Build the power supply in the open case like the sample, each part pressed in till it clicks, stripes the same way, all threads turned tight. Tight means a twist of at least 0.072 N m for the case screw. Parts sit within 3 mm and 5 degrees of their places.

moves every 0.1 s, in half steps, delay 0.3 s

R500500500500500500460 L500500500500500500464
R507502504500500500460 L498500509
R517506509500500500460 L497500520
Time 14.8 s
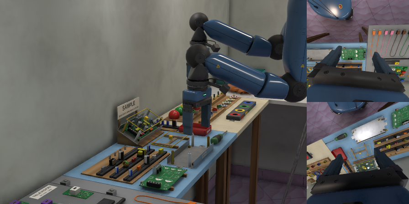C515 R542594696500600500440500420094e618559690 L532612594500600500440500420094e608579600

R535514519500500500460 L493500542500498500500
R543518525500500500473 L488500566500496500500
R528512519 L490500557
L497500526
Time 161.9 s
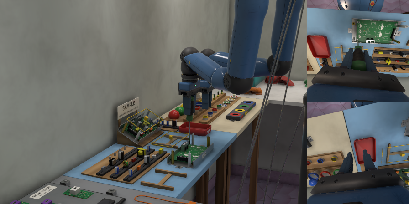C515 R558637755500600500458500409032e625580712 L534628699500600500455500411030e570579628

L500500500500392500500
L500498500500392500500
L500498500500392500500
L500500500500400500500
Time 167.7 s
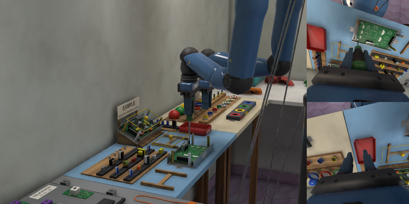C515 R558637755500600500458500409032e625580712 L534628699500600500474500403030e570579628

L502498500500392500500
L502500498500392500500
L502500500500400500500
L500502500500438500500
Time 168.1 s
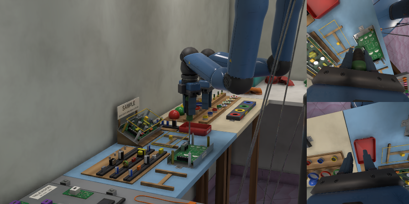C515 R558637755500600500458500409032e625580712 L534628699500600500553500416030e570579628

L500506500500488500500
L498506500500542500500
L500506500500586502500
L500504500500606502500
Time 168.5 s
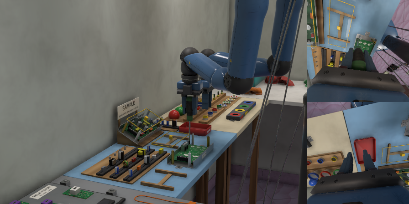C515 R558637755500600500458500409032e625580712 L534628698501600500595500468030e570579628

L498504500500608500500
L498504500500608500500
L498504500500610500500
L498504500500610500500
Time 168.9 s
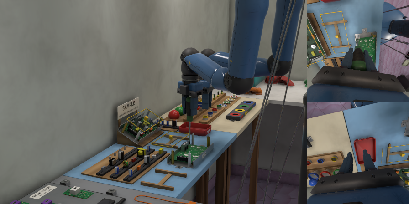C515 R558637755500600500458500409032e625580712 L534629699500600500565500424030e570579628

L498504500500608500500
L502504500500608502500
L502504500500608502500
L500504500500610500500
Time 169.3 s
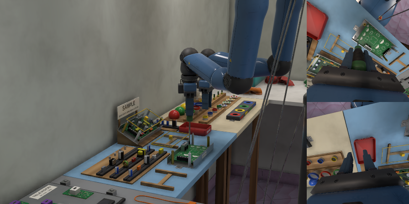C515 R558637755500600500458500409032e625580712 L534629699501600500489500401030e569579628

L500502500500610500500
L500502500500608500500
L500502500500608500500
L500502500500608500500
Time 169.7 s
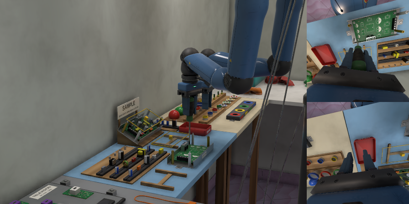C515 R558637755500600500458500409032e625580712 L534629699500600500420500440030e570579628

L500502500500604500500
L502502500500578502500
L502504500500552502500
L500504500500542500500
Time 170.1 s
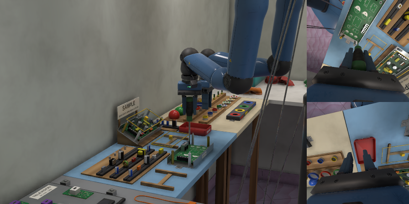C515 R558637755500600500458500409032e625580712 L534629699501600500402501519030e569579628

L500504498500538500500
L498504500500522500500
L498504500500508500500
hold
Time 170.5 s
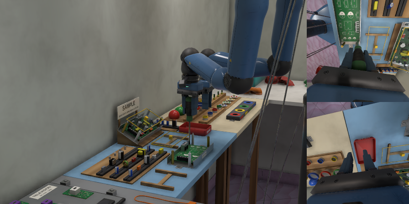C515 R558637755500600500458500409032e625580712 L534629699500600500421500561030e570579628

L500504498
L502504500500504502500
L502504500500528502500
L500504500500550500500
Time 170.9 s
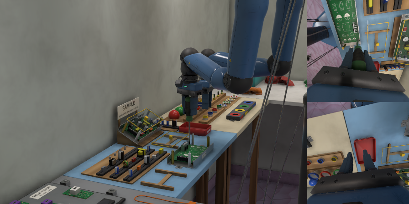C515 R558637755500600500458500409032e625580712 L534629699501600500428501569030e569579629

L500504500500538500500
hold
hold
L497504496502520500500
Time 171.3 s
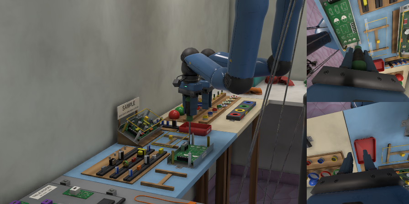C515 R558637755500600500458500409032e625580712 L535629699500600500443500582030e570579628

L499504496502536500500
L502504500500526502500
hold
L500504500
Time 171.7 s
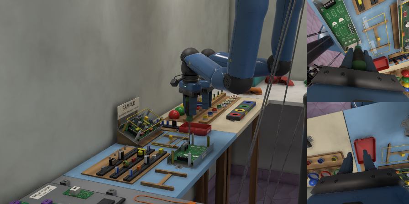C515 R558637755500600500458500409032e625580712 L534629699501600500453500588030e570579628

L498504500500502500500
hold
L498504500500504500500
L498504500500520500500
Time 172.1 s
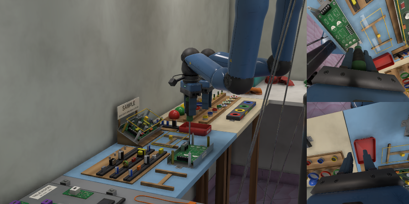C515 R558637755500600500458500409032e625580712 L535629699500600500463500593030e570579628

L498504500500534500500
L502504500500526502500
hold
hold
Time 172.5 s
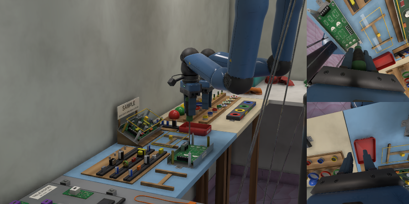C515 R558637755500600500458500409032e625580712 L534629699501600500469500595030e570579628

hold
L498500500500496500500
L498494500500490500500
L498486500500488500500
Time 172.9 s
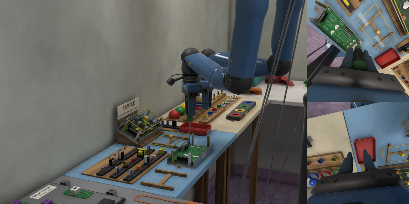C515 R558637755500600500458500409032e625580712 L535629699500600500480500598030e570579628

L500482500500484500500
L500486500500460500500
L500494500500438500500
L500500498500428500500
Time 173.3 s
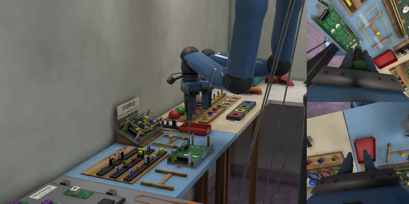C515 R558637755500600500458500409032e625580712 L534627699500600500472500596030e570579628

L500500498500426500500
L500500500500426500500
L500500500500430500500
L500498500500458500500
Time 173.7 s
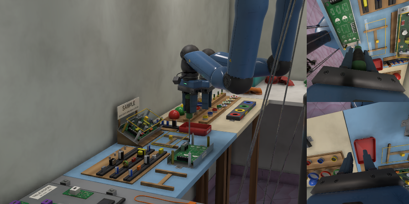C515 R558637755500600500458500409032e625580712 L534626699500600500432500573030e569579628

L500498500500486500500
hold
hold
L500494500500496500500
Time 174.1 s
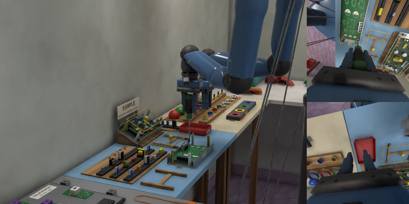C515 R558637755500600500458500409032e625580712 L534626699500600500408500540030e570579628

L500486500500490500500
L500476500500482500500
R500498498500500500513 L500468500500476500500
R497498496496502499500 L500466498500474500500
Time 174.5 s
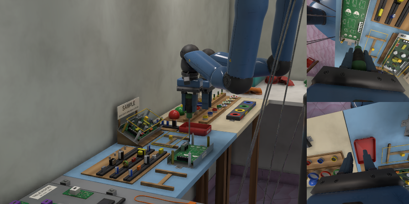C515 R558637755500600500458500409032e625580712 L534625699500600500407500538030e569579628

R496498490491506497500 L499468496502476500500
R491496483487512494500 L500478500500482500500
R486494478481516493500 L500486500500488500500
R483494472474520492500 L500492500500492500500
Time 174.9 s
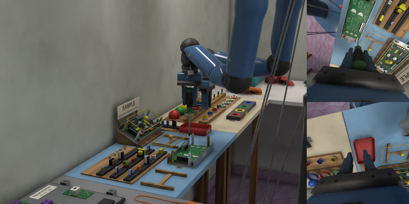C515 R558637754501600498457498410033e625580712 L534618699500600501402500520030e569579629

R484494468472522491500 L500494498500492500500
R482492469472522489500 L498496500500492500500
R482490469474522490500 L496498499500492500500
R482490469474522490500 L493498497500488500500
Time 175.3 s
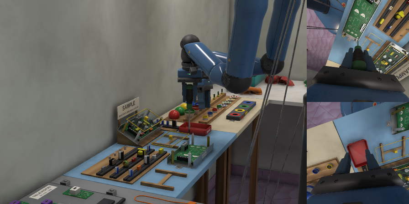C515 R555636749505598481445487418045e620579715 L534615699500600501401500511030e569579630

R482490469472522491500 L491498497500480500500
R481490471472520491500 L487498498500474500500
R481490471472520491500 L485498496500468500500
R480490469472522491500 L483498495500464500500
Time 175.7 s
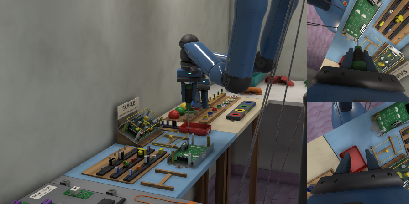C515 R551634742508592460430477432045e613578720 L533615698500600501400500502030e568579630

R478488469472522491500 L483498495500464500500
R480488469472522491500 L483498495500466500500
R479488471474522490500 L483498495500466500500
R479490471474522490500 L483498495500464500500
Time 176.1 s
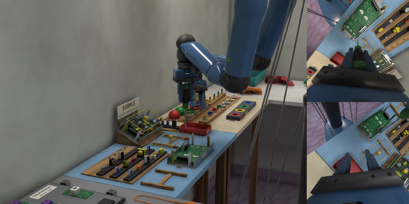C515 R546632735507580440419470450045e608576724 L529615698500600501403500477030e568579630

R479488471472522491500 L486500498498464500500
R479488471472522491500 L486500498498464500500
R479488473474522490500 L483498495500464500500
R477488474474522490500 L481496495500466500500
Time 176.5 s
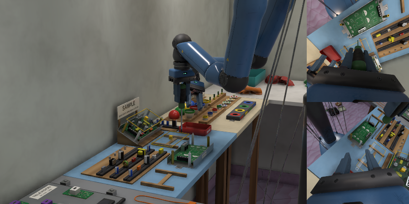C515 R541629728501566425409468472045e605575727 L525615697500600501413500451030e566578631

R477486472472522491500 L483498497500466500500
R477486472472522491500 L483498497500464500500
R477488474472522491500 L483498495500464500500
R477488475474522490500 L485498495500468500500
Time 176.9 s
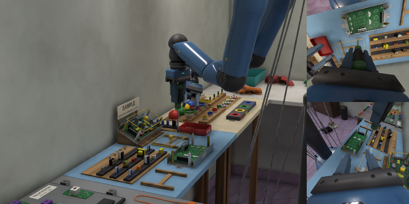C515 R536626722492549413404472494045e603574728 L522614696500600500429500429030e565578632

R477488475474522490500 L487500496500472500500
R479488475472522491500 L489498498500480500500
R477488475472522491500 L494498499500488500500
R476488476474522490500 L498498498500494500500
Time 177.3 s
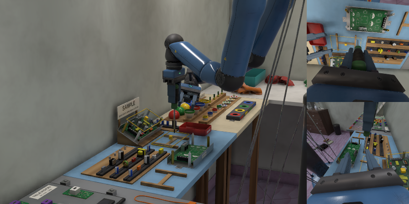C515 R531624716479531407403481515045e603574728 L518614695500600500450500413030e563578633

R475488474474522492500
R472490456479518494500
R467492439485512495500
R467496437491506497500
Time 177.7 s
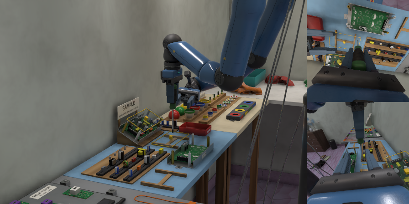C515 R526621711465513407406494534045e604575726 L517614695500600500458500409030e563577633

R472500444
R480500457
R487498470
R493500485
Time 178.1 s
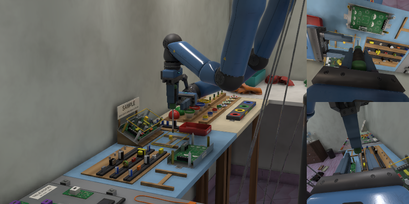C515 R519620698459505409409501541045e605576722 L517614695500600500457500409030e563577633

hold
hold
R500498500500500500460
R500498500500500500460
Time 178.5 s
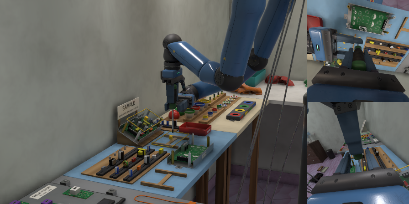C515 R516620692459505409409501542045e604576719 L517614695500600500457500410030e563577633

R500500500500500500460
hold
R500500500500500500460
R502500500500500500471
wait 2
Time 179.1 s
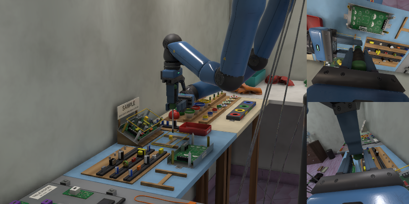C515 R516620692459505409409501542029e604576720 L517614695500600500457500410030e563577633

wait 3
L500498500500500500526
hold
hold
R500498500 L500500500
hold
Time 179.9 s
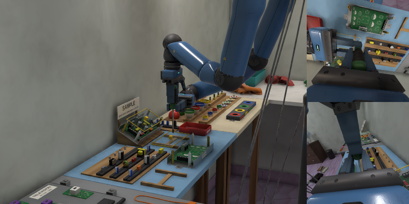C515 R516620692458505409409501542026e604576719 L517614695500600500457500410030e563577633

hold
L498498500
L489498506
L476496512
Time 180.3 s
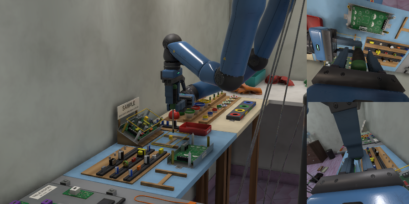C515 R516620692459505409409501542026e604576719 L517614695500600500457500410056e563577633

L457498520
L444498526
L451500523
L468500516
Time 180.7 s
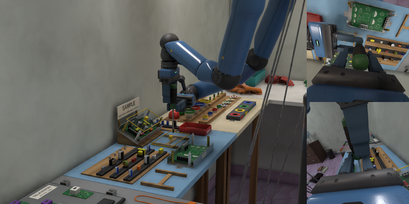C515 R516620692459505409409501542026e604576719 L513614697500600500457500410056e561577635

L487498506
hold
hold
hold
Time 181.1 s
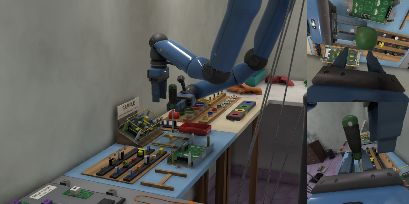C515 R516620692459505409409501542026e604576719 L503614701501600500457500410056e554574642

R505502503504500497500 L500500500
R508506509510502496500
R517510515517502493500
R526514520523500490500
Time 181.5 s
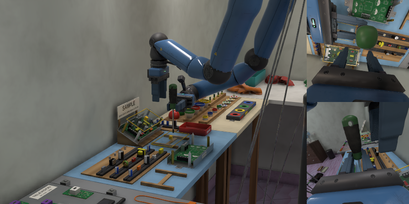C515 R516620692459506409409501542026e604576719 L503614701500600500457500410056e554573642

R532518523526498487500
R535518524530498485500
R535520526532500484500
R533520529532500486500
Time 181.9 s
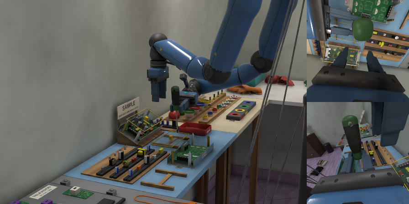C515 R521623696459521411409500542026e610578718 L503614701500600500457500410056e554573642

R533520529530500487500
R535520528530500485500
R538520530532500484500
R540520530532500484500
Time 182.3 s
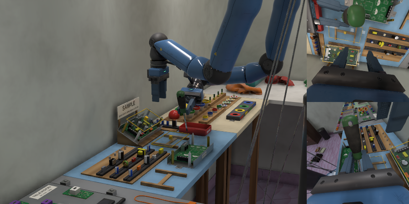C515 R528627703463547420409500542026e618579715 L503614701500600500457500410056e554573642

R541522527532500484500
R541522527532500486500
R545524527530500487500
R549526526530500485500
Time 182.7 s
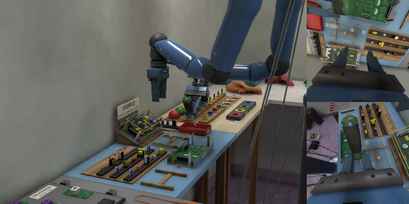C515 R537632709469569434410501543026e624580712 L503614701500600500457500410056e554573642

R549526526532500484500
R551526526532498484500
R553526525532498484500
R551524526532500484500
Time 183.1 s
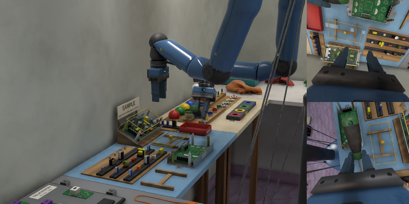C515 R547638716478585453410500543026e631580708 L503614701500600500457500410056e554573642

R551524526532500486500
R553526525530500487500
R551526526528500487500
R545530523526500487500
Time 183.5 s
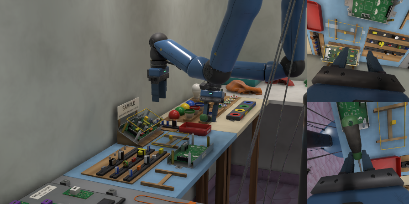C515 R559644722489596476409500543026e638580705 L503614701500600500457500410056e554573642

R531546515521500490500
R518562509511500494500
R509560505
R502548502502500500500
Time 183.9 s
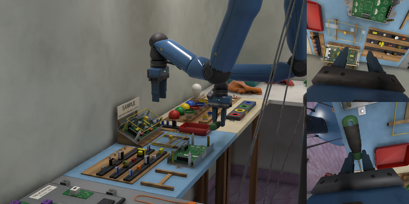C515 R569651727498600496409500543026e644579704 L503614701500600500457500410056e554573642

R500532498
R500518498
hold
L500500500
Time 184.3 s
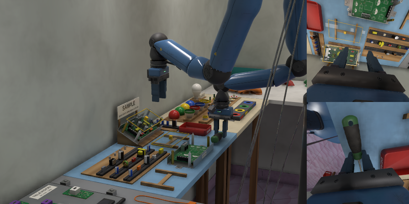C515 R571663728500600500409500543026e643579704 L503614701500600500457500410056e554573642

hold
hold
R500502500500500500519
hold
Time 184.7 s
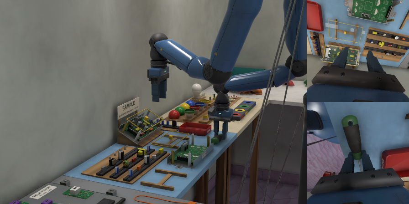C515 R571664728500600500409500543026e643579705 L503614701500600500457500410056e554573642

hold
hold
hold
R500500500
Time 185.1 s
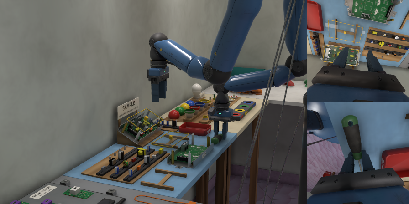C515 R571664728500600500409500543026e643579705 L503614701500600500457500410056e554573642

hold
hold
R502488500 L500504490500500500470
R502472500 L498510476
R500450500 L494520456
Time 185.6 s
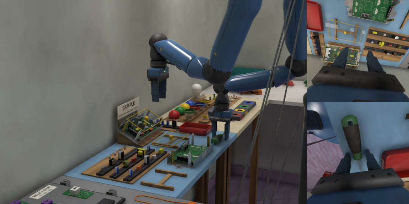C515 R571665728500600500409500543045e643579705 L503614701500600500457500410056e553573642

R500432500 L489528439
R501426506500490500500 L489536425
R502432514500480500500 L489540415
R506450521500474498500 L489542413
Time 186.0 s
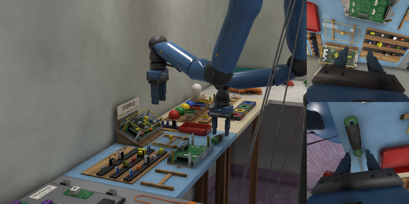C515 R571658728500600500409500542045e645579704 L503616696501600500457500410056e555575638

R507468527500468498500 L487540415
R505476530500466500500 L489536423
R507478529500466500500 L490532433500502502500
R507476527500464500500 L494524452
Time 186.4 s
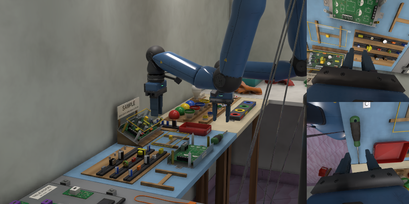C515 R572644731500600500405500530045e646579703 L500625678501600500457501410026e561578628

R507476527500464500500 L497514472498500500500
R507476527500466500500 L500506488
R505476530502466498500 L499500496
R505476530502466498500
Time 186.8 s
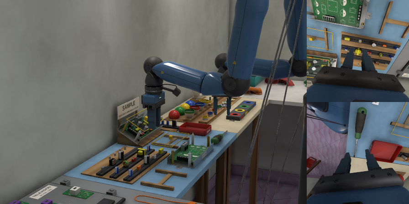C515 R573639737500600500400500504045e645579701 L498632663500600501457501410026e566580621

R507476527500466500500
R507476527500466500500
R507476527500466500500
R507476527500466500500
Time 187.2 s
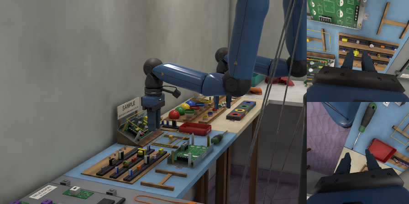C515 R574633743500600500403500477045e642579701 L498633661500600500457500410026e567580621

R507476527500464500500
R507476527500464500500
R505476530502466500500
R505476530502466498500
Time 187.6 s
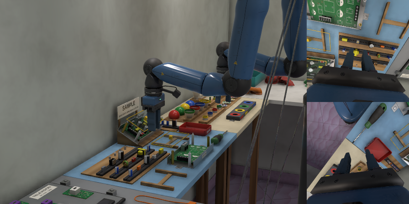C515 R576628749500600500412500452045e639580702 L498633661500600500457500410026e567580621

R507476527500466498500
R507476527500466500500
R507476527500466500500
R506478525500468500500
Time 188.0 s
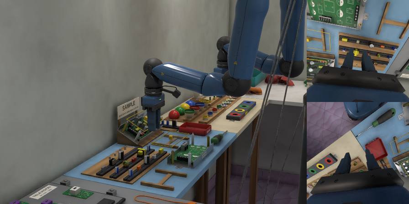C515 R577623756500600500428500430045e635580704 L498633661500600500457500410026e567580621

R504480522500472500500
R503486516500480500500
R504492510500488500500
hold
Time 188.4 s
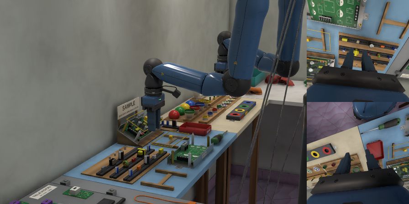C515 R578617762500600500449500414045e632580707 L498633661500600500457500410026e567580621

hold
hold
R500504500 L500504500
R500516500e500516500 L500516500e500516500
